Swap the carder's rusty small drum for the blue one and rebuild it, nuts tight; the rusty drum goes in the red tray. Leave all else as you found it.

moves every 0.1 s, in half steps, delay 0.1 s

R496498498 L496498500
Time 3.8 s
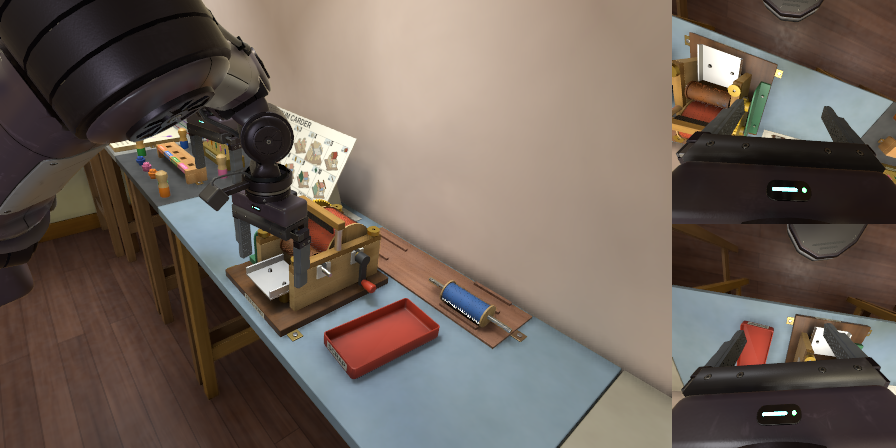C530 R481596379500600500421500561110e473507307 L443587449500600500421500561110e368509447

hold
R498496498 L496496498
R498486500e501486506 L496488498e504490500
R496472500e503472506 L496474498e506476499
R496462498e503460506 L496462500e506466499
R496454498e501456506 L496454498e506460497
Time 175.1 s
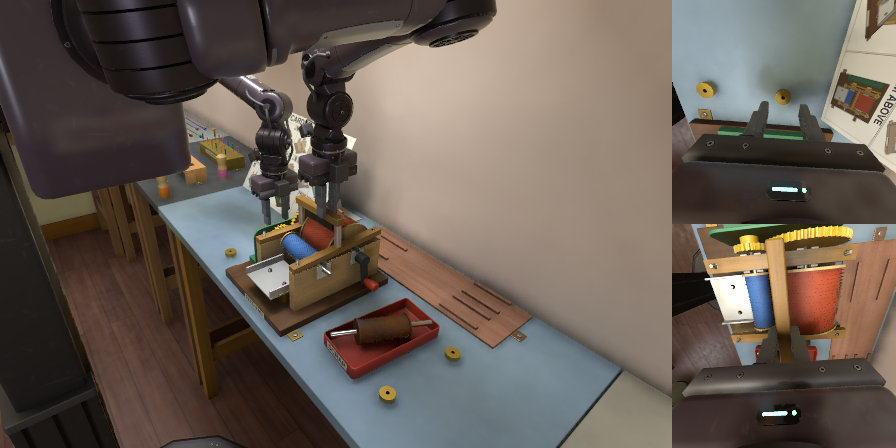C530 R501601433500600500578500562018e532500374 L468633482500600500578500562042e408523502

hold
hold
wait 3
R499504494
R501508492
R505512489
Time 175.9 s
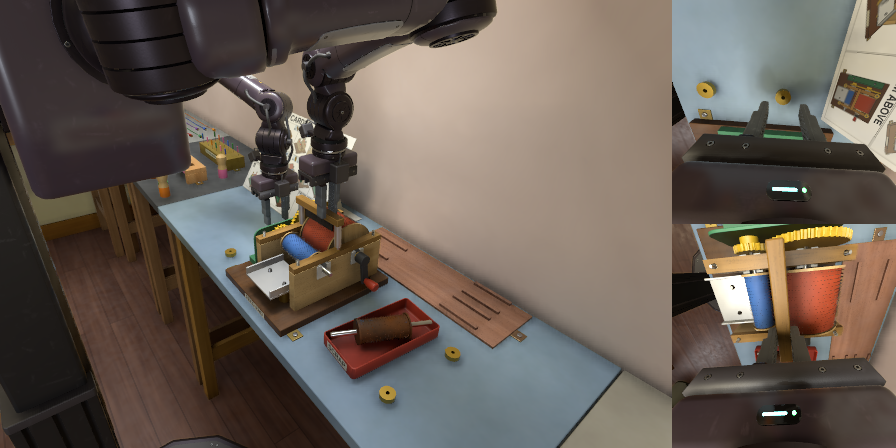C530 R501601433500600500578500562018e532500374 L468633482500600500578500562042e408523502

R505512489
hold
R501508494500500498540
R501508494500500500540
R503508494498500500540
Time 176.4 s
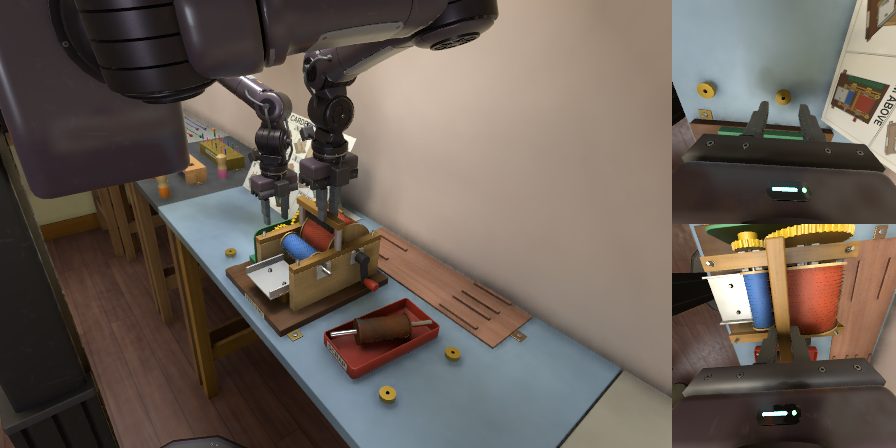C530 R502602433500600501578499562018e532500373 L468633482500600500578500562042e408523502

R501508494498500500540
R500504496500500500540
R498498498500500500531
hold
hold
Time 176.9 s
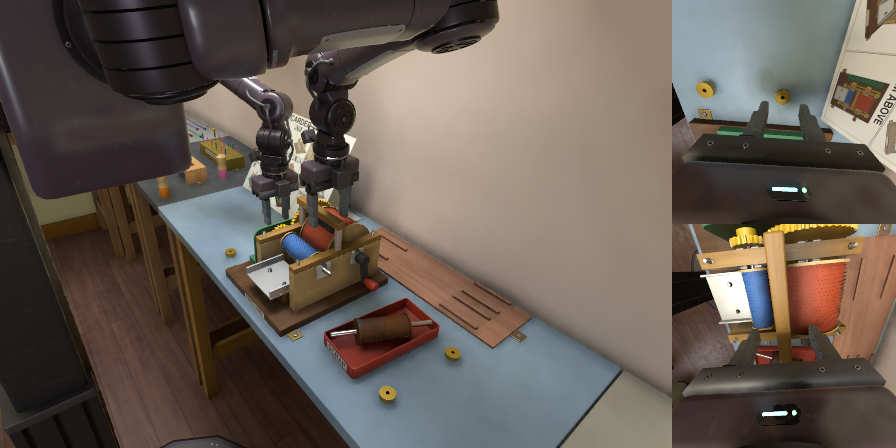C530 R502603432500600499578501562070e532501373 L468633482500600500578500562042e408523502

R500496496
R500488498
R498478500
R496462500
R496450500
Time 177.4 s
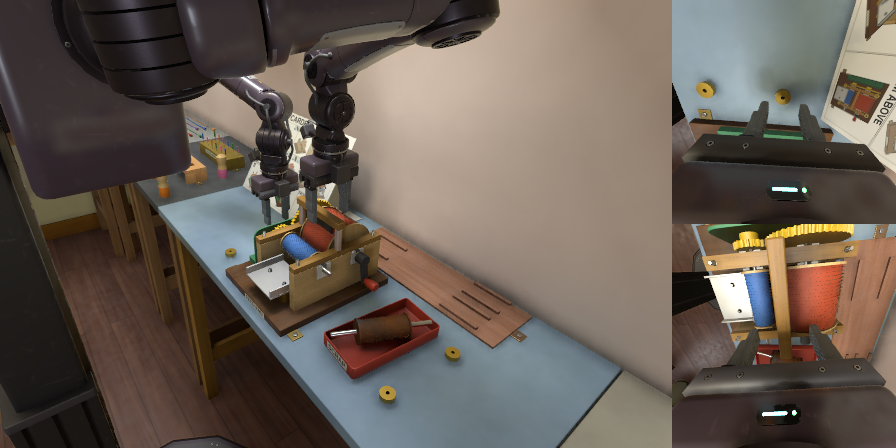C530 R502600433500600499578501562070e532500373 L468633482500600500578500562042e408523502

R496458502
R496472500
R498486498
hold
hold
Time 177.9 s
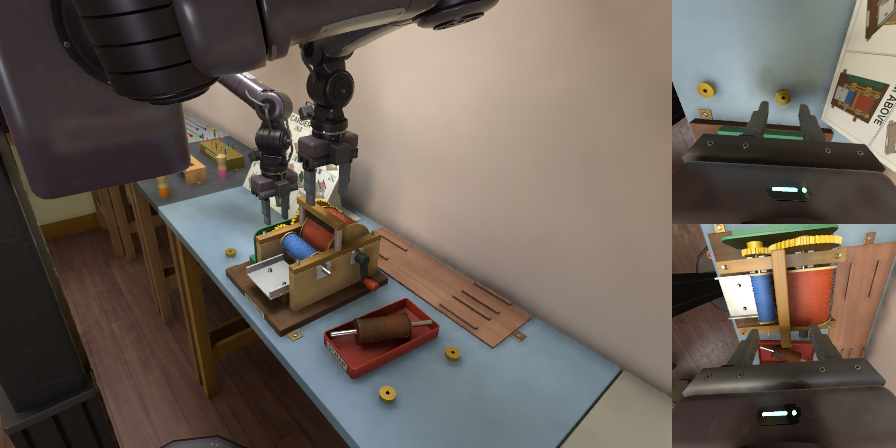C530 R501592433500600499578500562070e532495372 L468633482500600500578500562042e408523502

hold
R504500485502500500472
R510498469
R519498441500498500500
R528500418e522490429
R533500403500496500500
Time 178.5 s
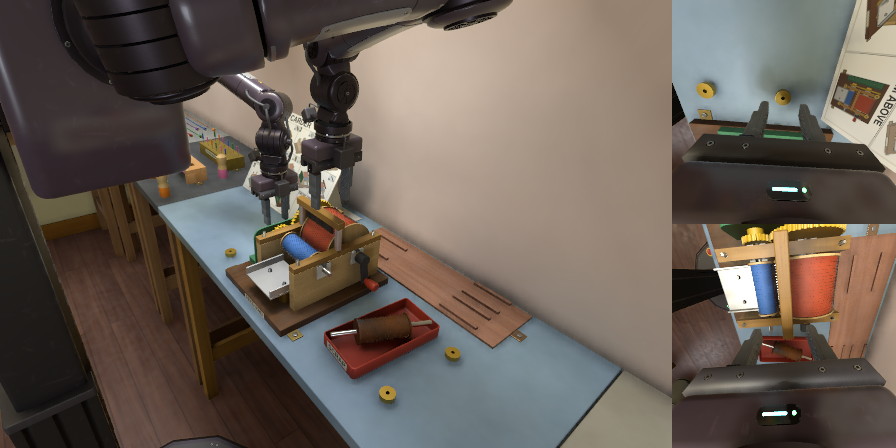C530 R504592427500600500578500562055e534495365 L468633482500600500578500562042e408523502

R536498399500496500500
R536500397500496500500
R536500399500494500500
R536498399500494500500
R536498399498494498500
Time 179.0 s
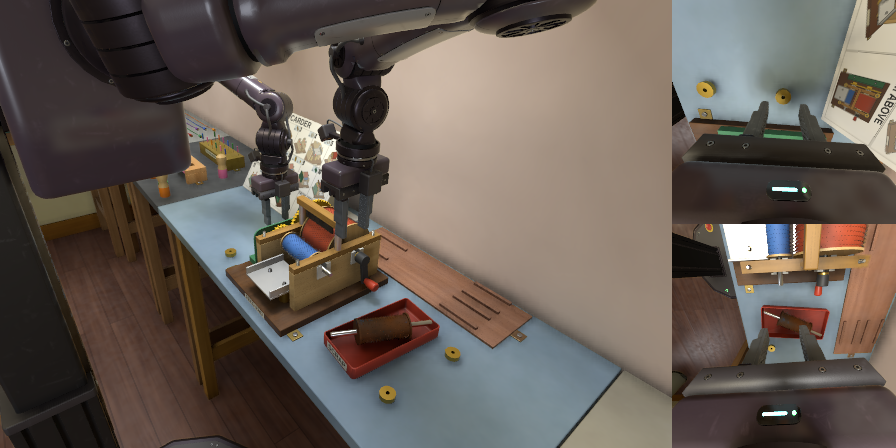C530 R514592400500600500575500566042e538494336 L468633482500600500578500562042e408523502

R536500397498494498500
R536506399500494500500
R533520403500494500500
R530538410498494500500
R525562426498496500500
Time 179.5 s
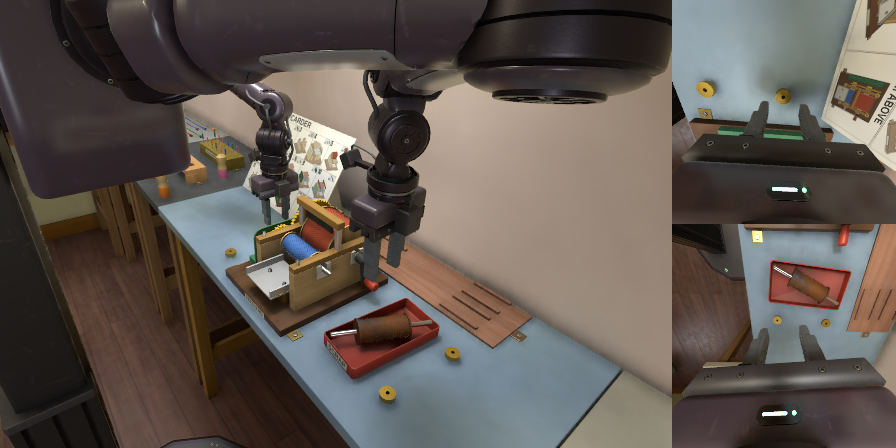C530 R524594372500600501571500570042e528501302 L468633482500600500578500562042e408523502

R518582449500496498500
R511596471500494498500e500530500 Le504500500
R503600488e515528522
R500596498500496500500e527522539
R498586500e525524539
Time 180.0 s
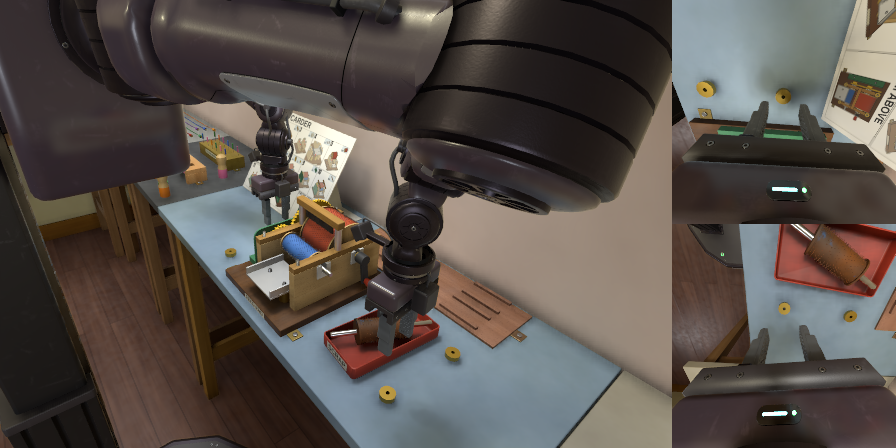C530 R529617360500600500568500573042e524510296 L468633482500600500578500562042e409523502

R496564498e515526526
R496538498e508520515
R496516500
hold
hold
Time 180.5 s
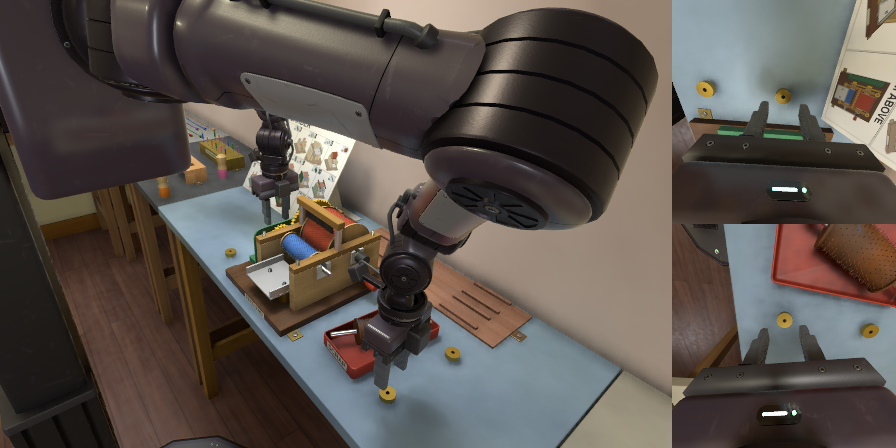C530 R529633360500600500567500574042e528515302 L468633482500600500578500562042e409523502

hold
R500498500500498500500
L498502500
R498506500 L496508498
R496518500 L496518498
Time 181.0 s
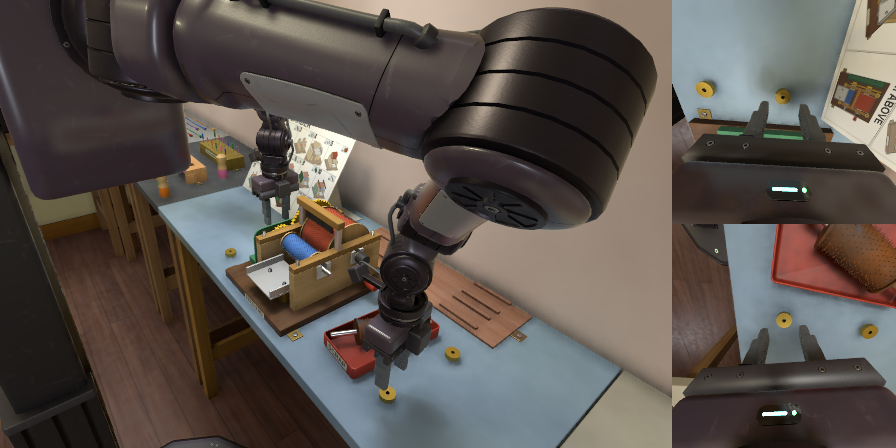C530 R529633360500600500567500575042e528515302 L468633482500600500578500562042e409523502

R496536500 L496536498
R498546500 L496548500
R498542500 L498544500
R498532500 L498532500
R498522500 L498522498
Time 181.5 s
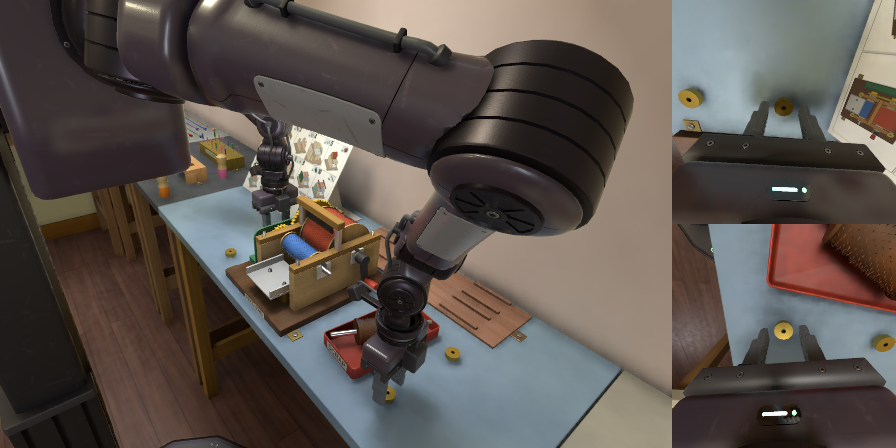C530 R529643360500600500567500575042e530519307 L468643482500600500578501562042e411528500

R498514498 L496516498
R496506498
L498502500
L498500500
R498498500500500498475 L498500500500500500475
hold
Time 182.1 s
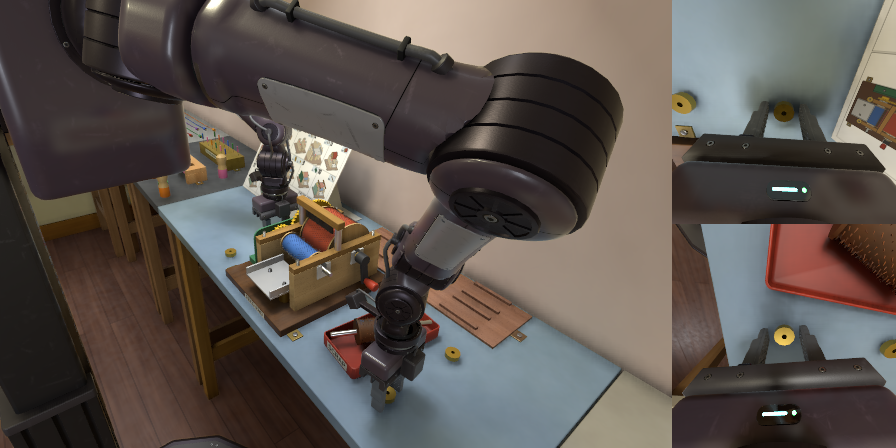C530 R529646360500600500567500575042e531521309 L468647481500600500578500562042e412531499

hold
L496498498
hold
hold
hold
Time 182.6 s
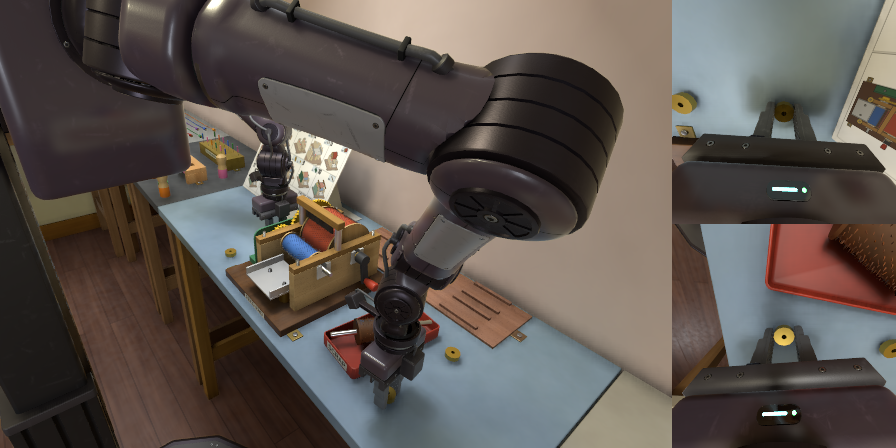C530 R529646360500600500566500575027e531521309 L468647481500600500578500562025e412531499

hold
L498498500500500498490
hold
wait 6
R498498502
hold
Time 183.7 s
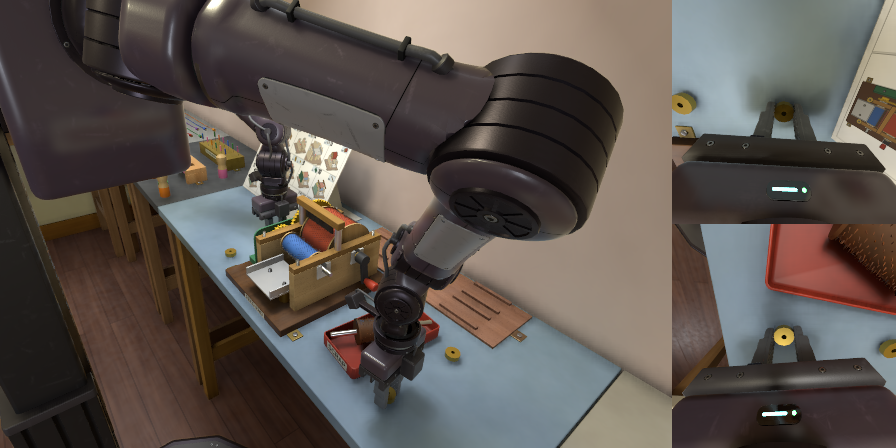C530 R529646360500600500567500575026e531521309 L468647482500600500578500562025e411530499

hold
hold
R498486498 L498486500
R498470498 L498470500
R496446500500498500500 L498444498e493466511
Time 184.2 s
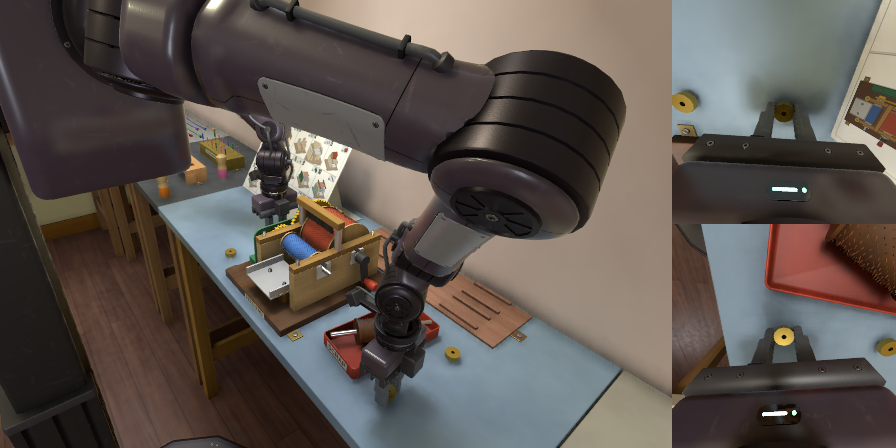C530 R529644360500600500566500575026e531521308 L468645482500600500578500562025e411530500

R496422500500494500500 L498418498
R496404500500484500500 L498400500
R493398505500472500500 L500394498
R480400518498458500500 L513394492
R468410536498446500500 L531402488
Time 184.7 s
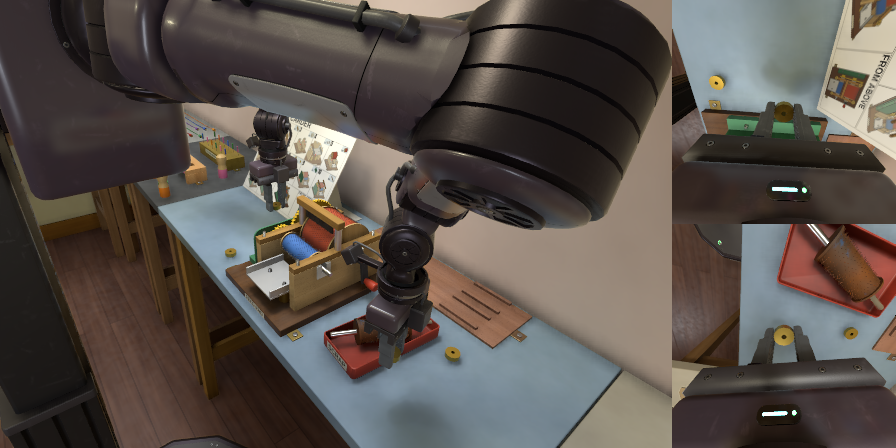C530 R528621361501600501553499585026e525513298 L468620481501600500578499562025e405519503

R456436556498436500500e532484547 L556424479e557468491
R446462569498432502500e547482577 L575448471e581464484
R447482565500438502500 L575472471e584472478
R452494556500448500500 L565490474e570488476
R450498554502454500500e534462599 L557496475
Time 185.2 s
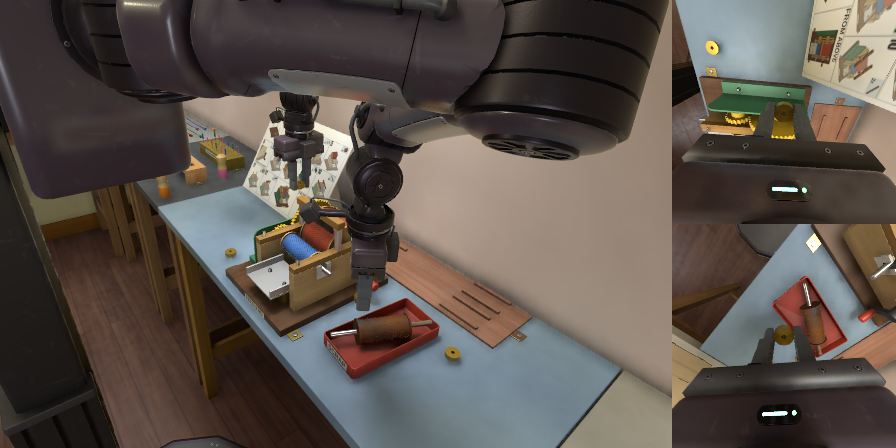C530 R516609377500600500498500600026e533509310 L486605475500600500578500562025e419509500

R446496557502452500500e528412634 L559496475e573484467
R447496561500450500500e511390660 L565498474e576488461
R447498563500450500500e482398671 L564504476e565504458
R442496573500450500500e461420666 L550512480
R435498578500452500500e446448654 L533520486
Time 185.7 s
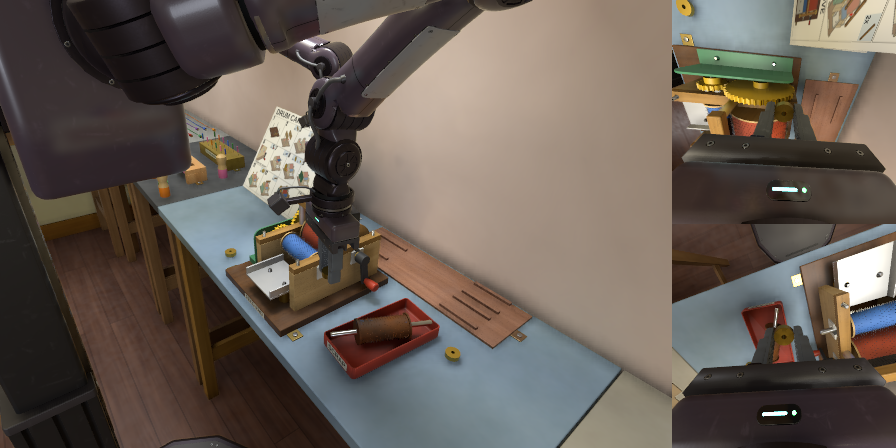C530 R502608394500600500452500588026e536488348 L504606468500600500578500562025e437507491

R432500575500462500500e450480621 L513526492
R441504563500474500500e464504585 L500524498
R459510541500486502500 L496516498
R480514518
R495508505
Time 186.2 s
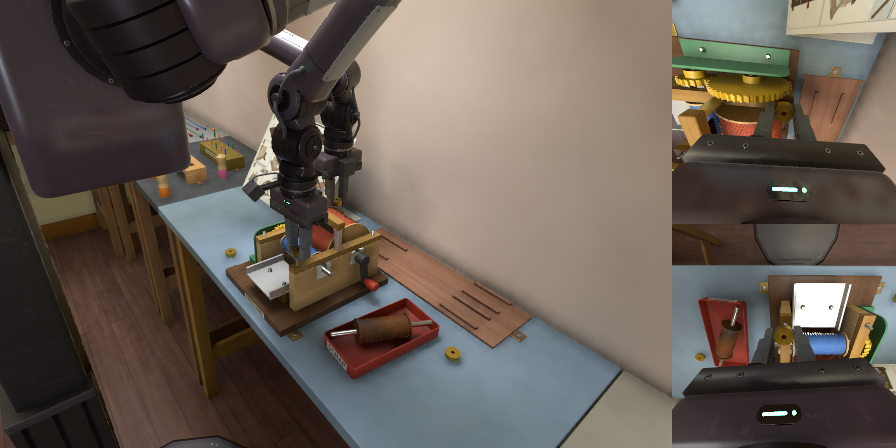C530 R488610410500600499431500572026e525483378 L506612467501600500578500562025e442511487

R498502498
hold
R498498498
hold
hold
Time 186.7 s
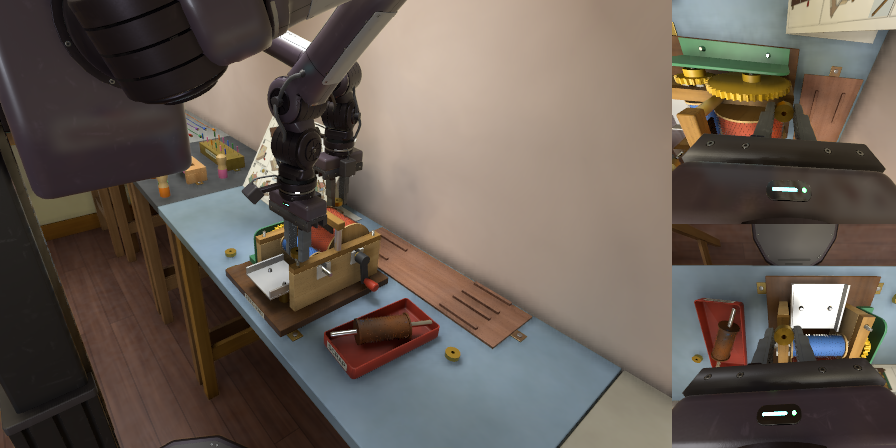C530 R488611410500600500431500573026e525485379 L507611467500600500578500562025e442511487

R500504498 L498502498
R500510496 L498508498
R500514496 L496514498
R500514498 L496514498
R498510498 L496510498
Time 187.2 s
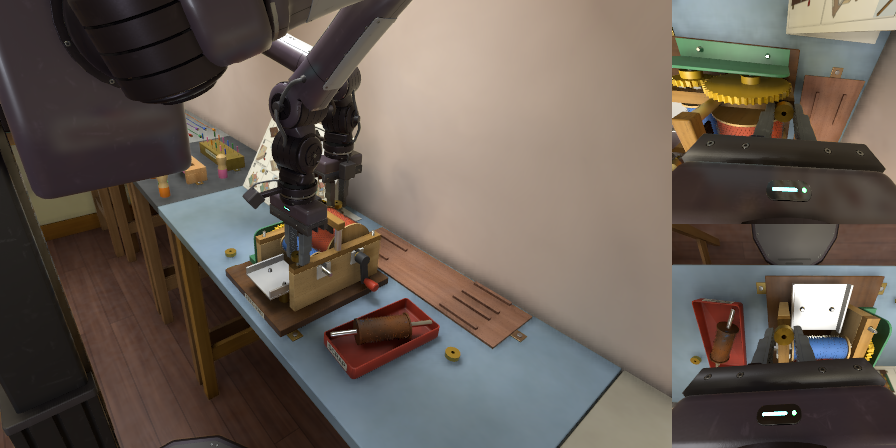C530 R488614410500600500431500572026e525486380 L507614467500600499578500562025e442512487

R498504498 L498504498
hold
hold
R498500498500544500500 L496500498500500500510
R498500498500588500490
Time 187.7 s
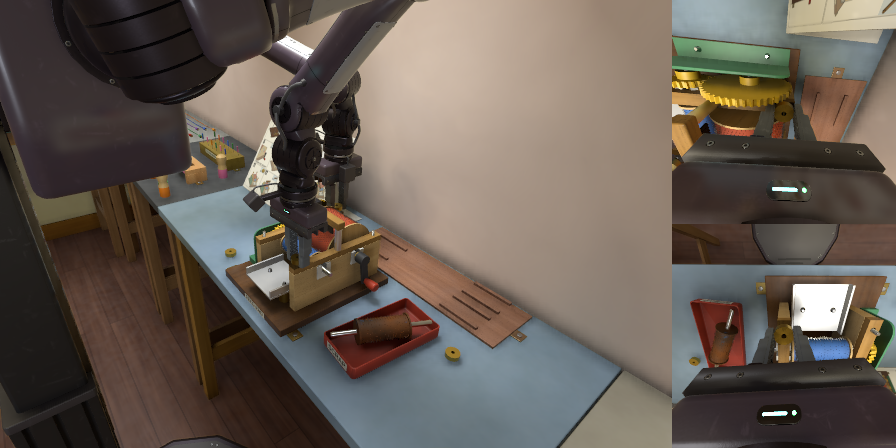C530 R488615410500600500434500575025e525487380 L507615467500600500578500562025e442513487

R498500498500602500500e527542473
R496500498500604500500e535564460
R498500498500604500500e533570456 L498498498
R498500498500602500500 L500494498
R498500498500602500500 L498484498
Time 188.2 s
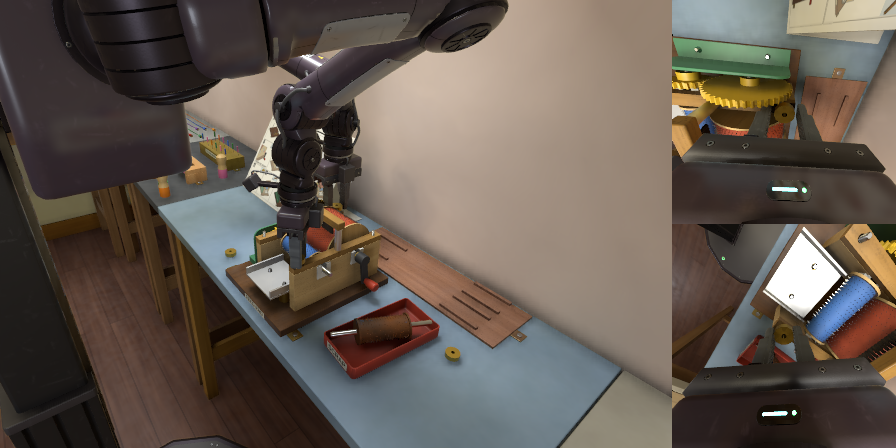C530 R488615410500600500526500597025e533500372 L506615467500600500578500562035e442513487

R498500498500604500500 L498474500
R498500500500604500500 L498470500
R498500500500604500500 L500472498500500502465
R498500500500602500500 L500482498
R498500500500602500500e503522490 L498492498500494500500
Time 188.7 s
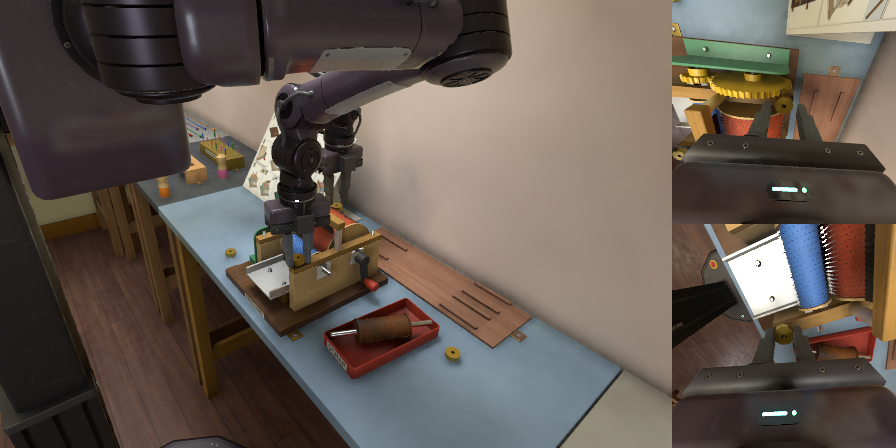C530 R488615410500600500595500532025e535509367 L507609467500600500578500562035e442510488

R498500500500604500500 L498498500500458500500
R498498500500604500500 L498500500500420500500
R500498500500602500500 L498500498500404500500e502506498
R500498500500602500500 L498500498500402500500
R500498500500604500500e501516492 L498498498500400500500e503500496
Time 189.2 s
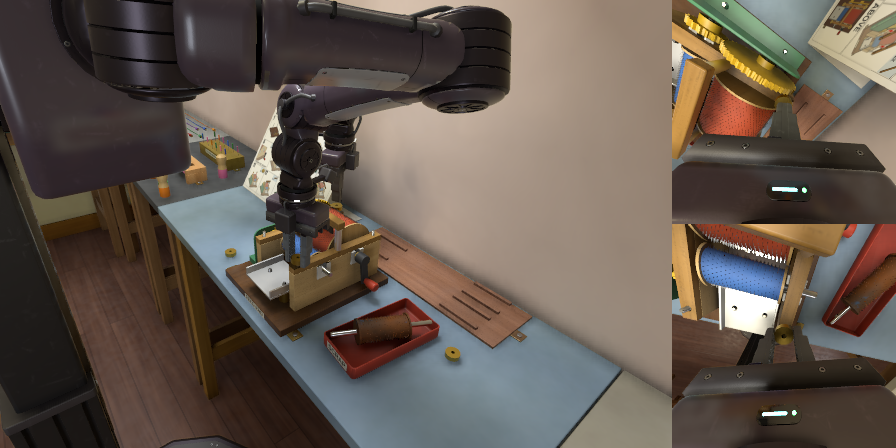C530 R488615410500600500579500439025e536515363 L507608467500600500530500595000e441512488

R500498500500604500500 L496500498500400500500e504500498
R500498500500602500500e500496502 L500496498500400500500e505496493
R500498500500604500500 L498500498500400500500
R500498498500604500500e500502500 L500498500500400500500e498516496
R500498498500602500500e498492504 L498502498500408500500
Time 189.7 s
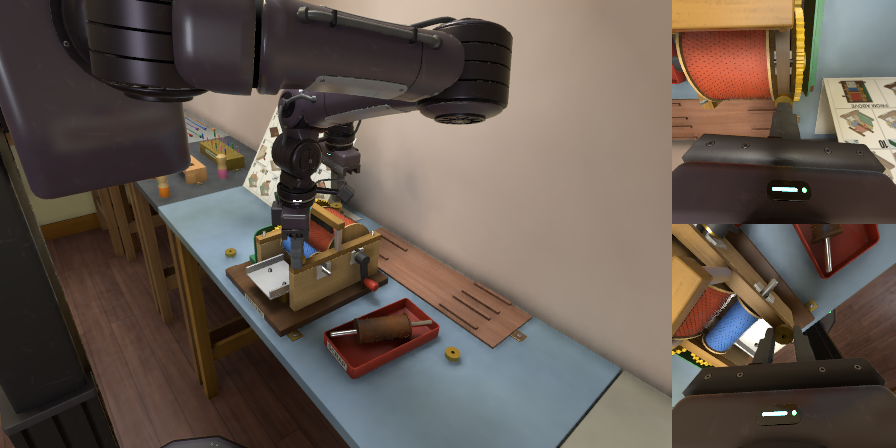C530 R488615410499600500491500400025e536518362 L507608467500600500439500579000e441513488

R500498498498602500500 L498510498500444500500
R500498498498602500500e500506498 L498520498500480500500
R500498498500604500500e500494502 L498524498
R500498498500596500511e500494504 L498524498e501522494
R500498498498560500500 L498520498
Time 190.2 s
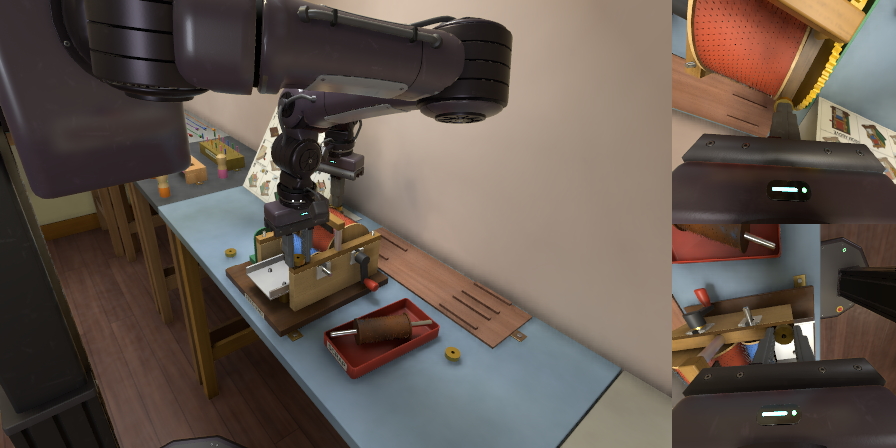C530 R488615410500600501413500451025e536518362 L507612467500600500415500553000e441517488

hold
R500500500500502500500
L498520498500510500500
R502500500 L498520498500548500500
L498520498500588500500
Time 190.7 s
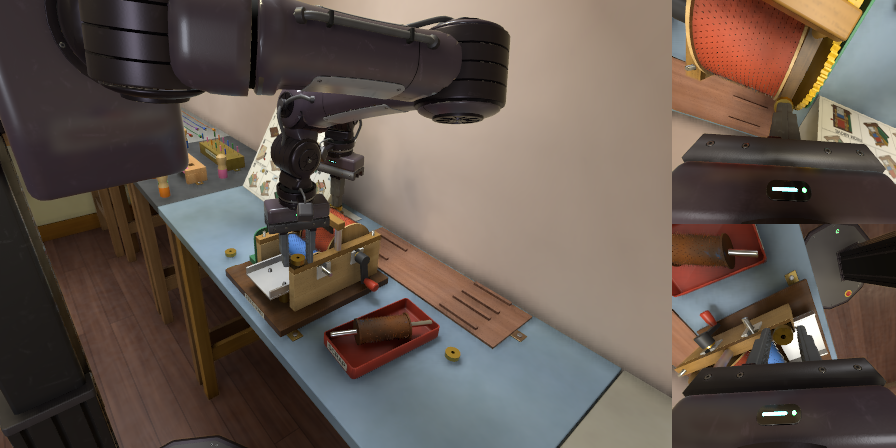C530 R488615410500600500406500467036e536518362 L507612467500600500419500559000e441518487

R500500500 L496520498500606500500
R500500500500492500500 L496520498500610500500e513478492
R500500500500456500500 L496520498500612500500
R500500500500418500500 L496520498500612500500
R500500500500400500500e499478510 L496520498500612500500
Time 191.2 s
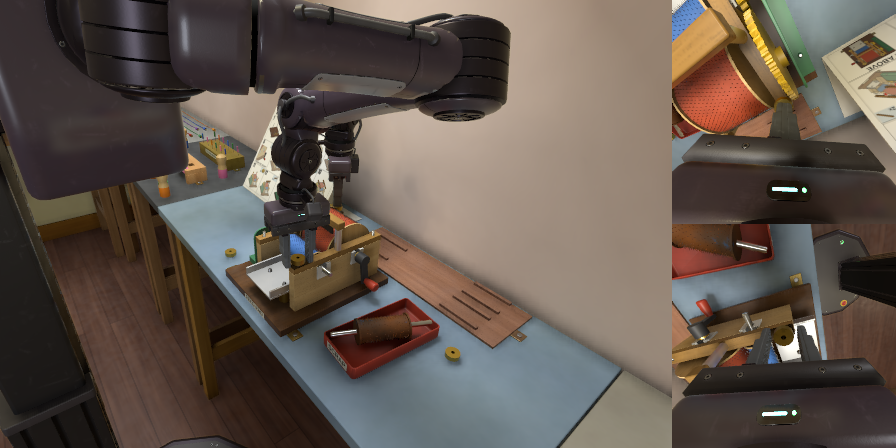C530 R488615410500600500416500446036e536518362 L507612467500600500506500600000e443511487

R498498500500398500500 L496520498500612500500
R500498500500396500500 L496520498500612500500e516478484
R500500500500396500500 L496520500500612500500e514476486
R500500502500398500500 L496520500500612500500e511488489
R500500500500398500500e496472515 L496520500500612500500e507500493
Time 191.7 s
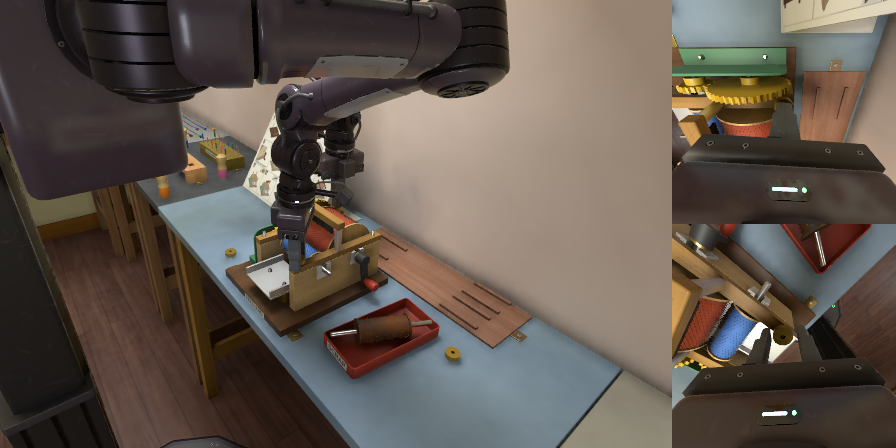C530 R488615410500600500498500400036e536512365 L507612467500600500589500545000e446503484

R500498500500396500500 L496518500500612500500e504508498
R500498502500396500500 L496518502500612500500e502512500
R500500502500398500500 L496518502500610500500e504508498
R500500500500398500500 L496518502500610500500e505506495
R500500500500398500500 L498518502500612500500e504508498
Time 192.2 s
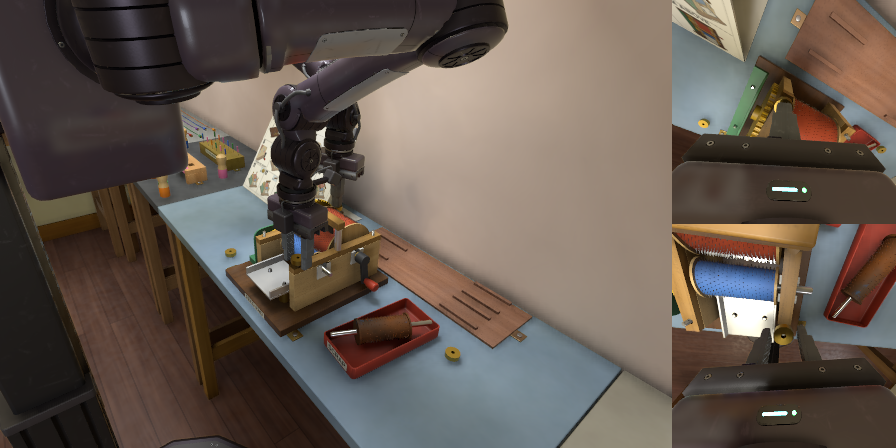C530 R488615410500600500582500443036e534504370 L507612466500600500584500446000e447501483

R500500502500398500500 L498518502500612500500e502512500
R500500502500396500500e495486507 L498518502500612500500e504512500
R500498500500396500500e500496500 L498518502500610500500e504510498
R502500498500398500500 L498518500500610500500e502512500
R502500500500398500500e500500500 L498518500500612500500e504514498
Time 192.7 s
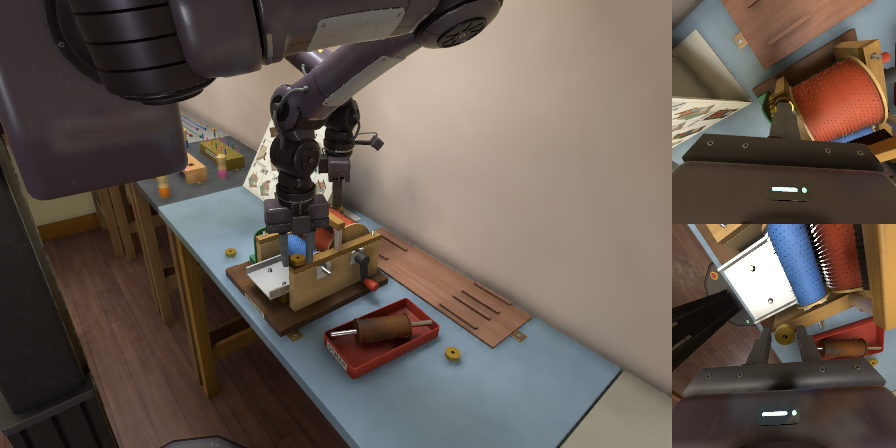C530 R488615410500600500593500537036e532500373 L507612467500600500495500400000e447501483

R500500502500396500500e502504498 L500518500500612500500e504510498
R500500500500396500500e502506496 L500518500500612500500e506510497
R500500500500398500500 L498518500500612500500e504512498
R500500500500398500500e500502500 L498516500500604500500e504512498
R500500500500398500500 L498510498500564500500e502512500
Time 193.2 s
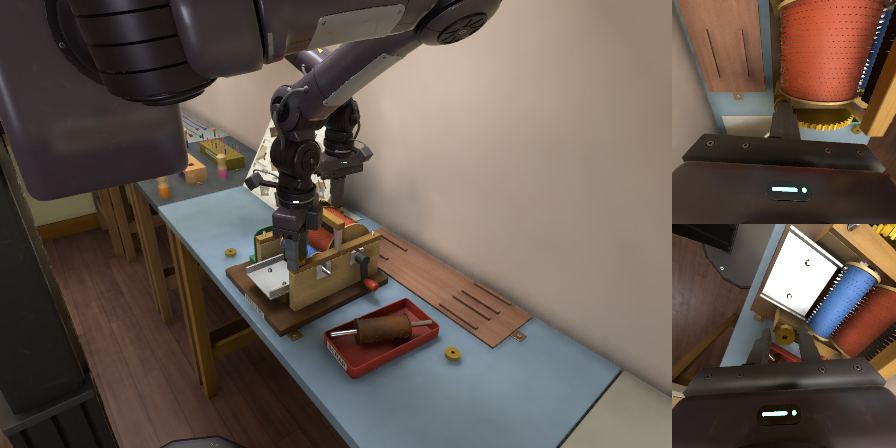C530 R488615410501600500520499598036e532499373 L507612467500600500411500454000e447501483

R500500500498400500500e495486509 L498502498500522500500e497510504
R500498500500406500500 L498496498
R496498498500414500500e483466522 L498490498
R496498497500434500500e465442540 L498488496
R496498497500468500500 L496492497
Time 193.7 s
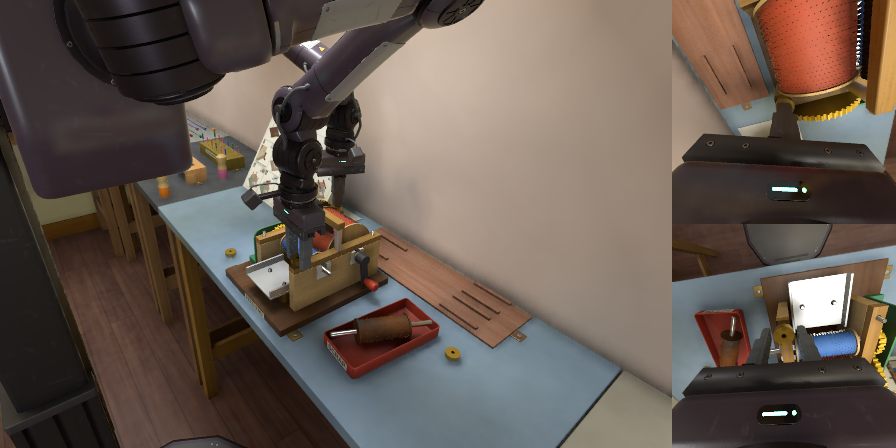C530 R489615410500600500437500578036e530494376 L507611467500600500404500471000e446501484

hold
hold
R502502500500502500481
hold
R498500498 L498498498
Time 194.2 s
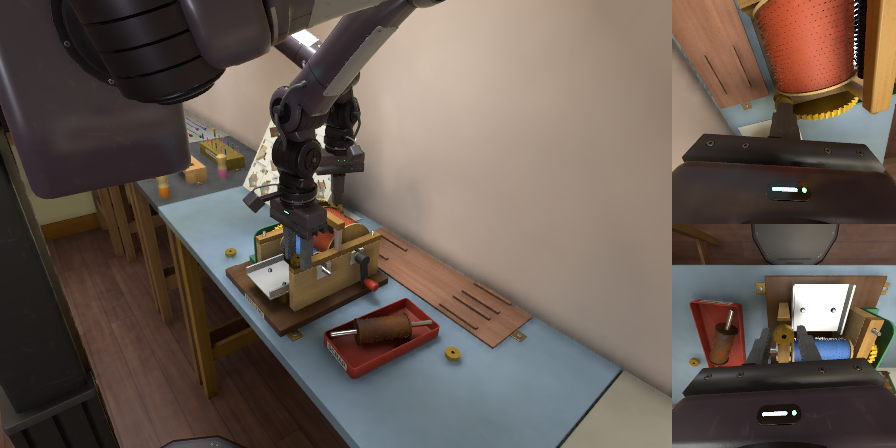C530 R489615410500600500432500573035e526489379 L507610467500600500404500471000e446501484

hold
hold
hold
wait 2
R498498496500544500500e503508496 L498500498500454500500
R498498496500588500500 L498500498500408500500
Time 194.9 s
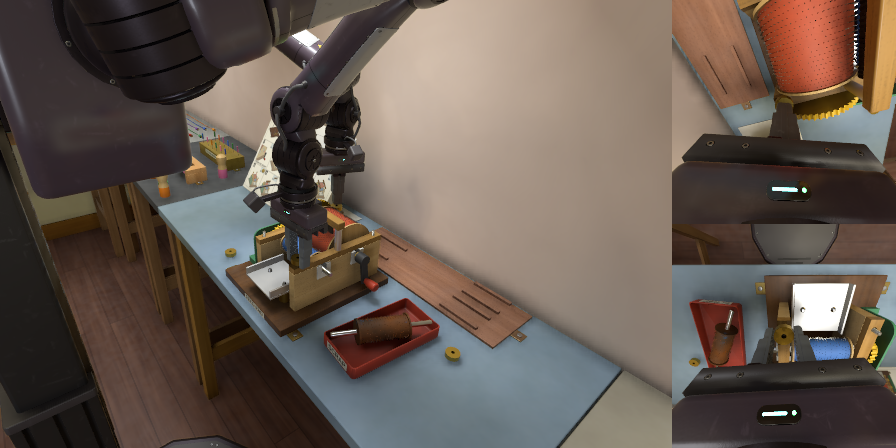C530 R489615410500600500435500576027e526489379 L507610467500600500406500467000e446500484

R496498498500602500500e525542473 L496500498500392500500
R496498498500604500500e530552466 L498498498500392500500
R496498498500604500500 L498498498502392500500
R496498498500604500500 L496498498502390500500
R496498498500604500500 L496500498500390500500
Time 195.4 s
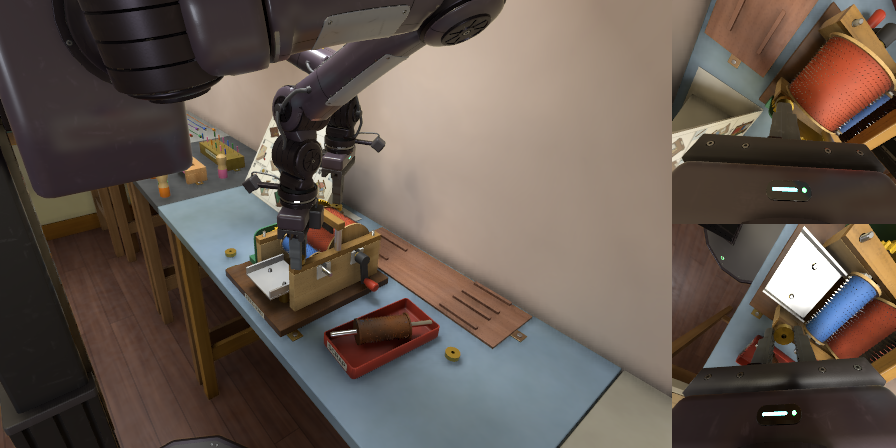C530 R489615410500600500526500597027e532498373 L507610467500600500480500402000e443508487

R496498498500604500500 L496500500500392500500
R496498500500604500500 L496500500500392500500e502510498
R498498500500604500500 L498498498500390500500e505502495
R498498500500604500500 L500498496500390500500e503500496
R498498500500604500500 L496500498500392500500e504500498
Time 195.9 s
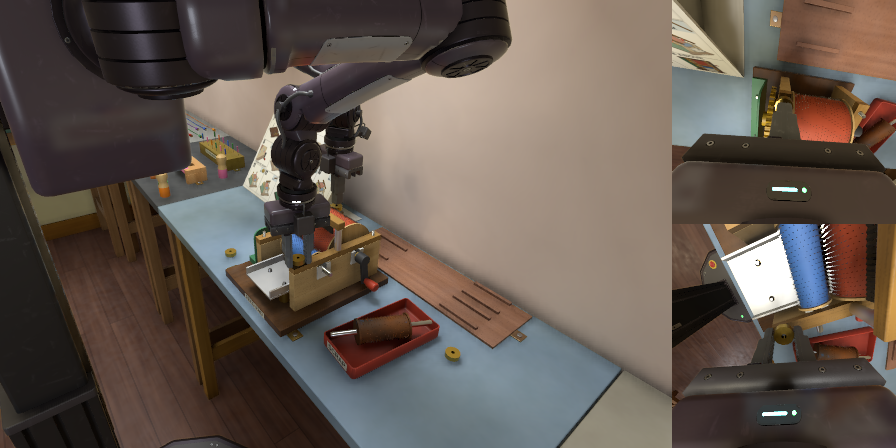C530 R488615410500600500595500532027e534506369 L507610467499600500575500433000e442513488

R498498500500602500500 L498498500502392500500e500504498
R498498500500602500500e505520487 L498498500500390500500e504502498
R500498500500604500500e503512490 L498500498500390500500e502506498
R500498500500604500500e501508492 L498498498500392500500e508500497
R500498500500604500500 L498500498500392500500
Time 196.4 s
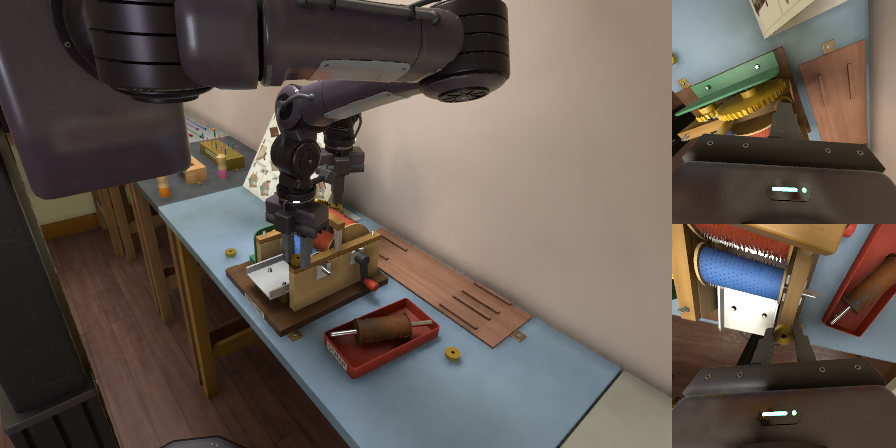C530 R488615410500600500579500438027e535513365 L507610467500600500595500531000e441514488

R500498500500604500500 L500498498500390500500e502504498
R500498500500604500500e502518486 L498500498500390500500e506498499
R502498500500602500500 L498498498500392500500e507494495
R502498500500602500500 L498498498500390500500e507496495
R502498498500604500500e501508492 L498500498500390500500e506506497
